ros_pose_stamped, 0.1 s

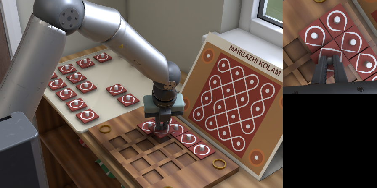R 90 -512 73, 24 -15 -96, -50 -86 1, 12. Camera -678 102 851, 68 -48 -56, -58 -82 0
pose: {position: {x: 0.0903, y: -0.5125, z: 0.0733}, orientation: {x: 0.956, y: -0.257, z: 0.135, w: 0.040}}
gripper: {position: 0.0117}

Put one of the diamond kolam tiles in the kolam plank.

pose: {position: {x: 0.0905, y: -0.5125, z: 0.0694}, orientation: {x: 0.955, y: -0.260, z: 0.136, w: 0.038}}
gripper: {position: 0.0000}
